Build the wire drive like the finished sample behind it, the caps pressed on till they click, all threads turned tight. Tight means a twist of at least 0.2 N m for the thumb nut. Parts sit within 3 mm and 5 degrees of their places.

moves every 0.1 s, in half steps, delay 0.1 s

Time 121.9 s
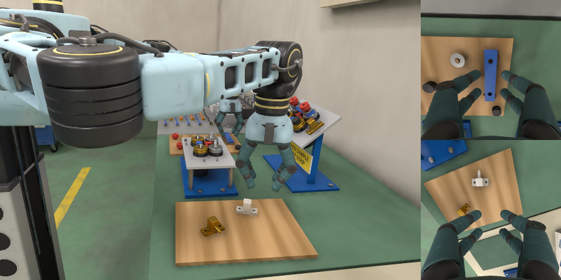C520 R526564372501600501598500480031t519477631i519524631m481523631r481477631e468514322 L519588514500600500599500516033t518525631i519475631m481475631r481525631e446518536

L496518500500502500500t500498499i500503499m500503499r500497499
Lt500493498i500512497m500512497r500488497
Lt500495500i500505500m500505500r500495500
L498500500t500497501
Lt500501500i500501500m500501500r500499500
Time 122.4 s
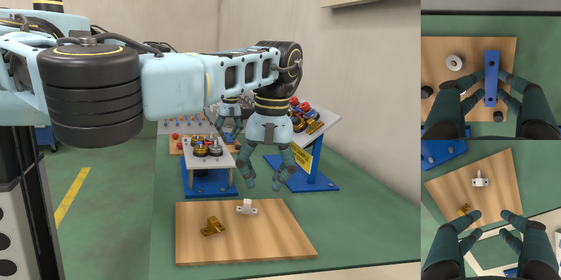C520 R526564372501600501598500480031t519477631i519524631m481523631r481477631e468514322 L518590514500600500599500515020t518518631i519482631m481482631r481518631e446519536

L498500500t500494497i500512495m500512495r500488495
Lt500488494i500521490m500521490r500479490
L498496500t500486494i500523489m500523489r500477489
L498484498
L496468492
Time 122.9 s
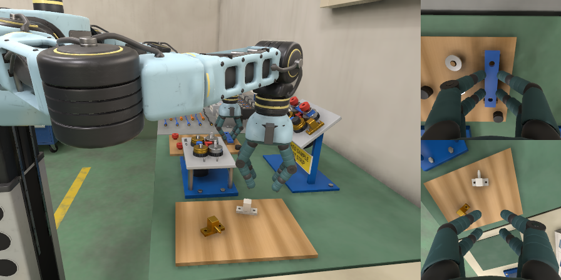C520 R526564372501600501598500480031t519477631i519524631m481523631r481477631e468514322 L519590514500600500599500515016t518517629i519485630m481484630r481516630e446519536

L491442470i500521490
L484422441
L476410407e516464491
L471408379e527464479
L468416361e533466469
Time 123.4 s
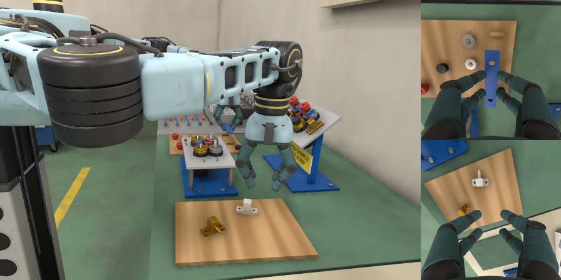C520 R526564373501600501598500480031t519477631i519524631m481523631r481477631e468514322 L515574499501600500599499515016t518517629i519485630m481484630r481516630e447513536

L466424351e544472456
L464434346e548478446
L462442342e555478430
L462450340e557480418
L460462342e554480412
